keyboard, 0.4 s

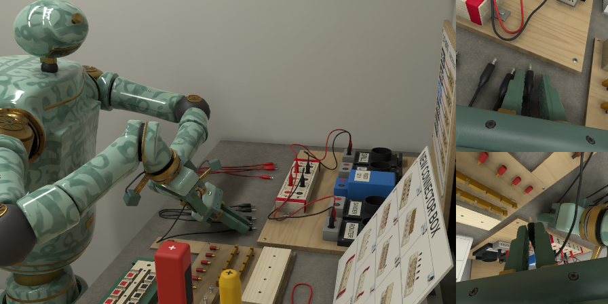R -77 504 1051, 42 82 38, -67 0 74, 9. L 15 610 1169, 82 57 -6, -7 0 -100, 20. Base. Camera 625, -1 34 94, 100 3 0

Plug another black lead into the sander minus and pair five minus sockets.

R> x9 L> d1 r2 w1 q4 x20
